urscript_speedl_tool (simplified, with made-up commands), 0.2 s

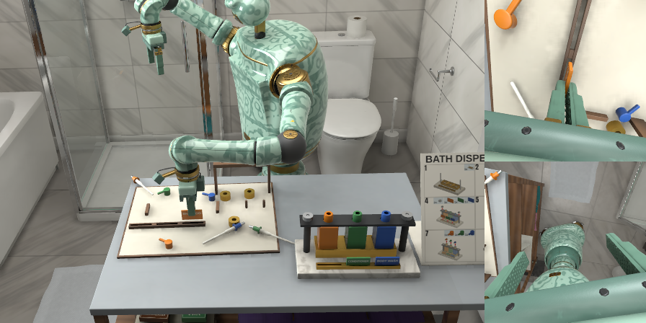R -326 709 1798, 0 100 0, -39 0 92, 110. L -182 967 1293, 1 100 0, -2 0 100, 4. Base. Camera 1032, -2 53 85, 100 3 0

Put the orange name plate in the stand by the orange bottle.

right: speedl(in_tool([0.000, 0.000, 0.000, 0.00, 0.00, 0.00]), a=5)
right: rq_move(0)
left: speedl(in_tool([-0.003, 0.001, -0.087, 0.00, 0.00, 0.00]), a=5)
left: rq_move(255)
set_base([0.000, 0.000, 0.00])
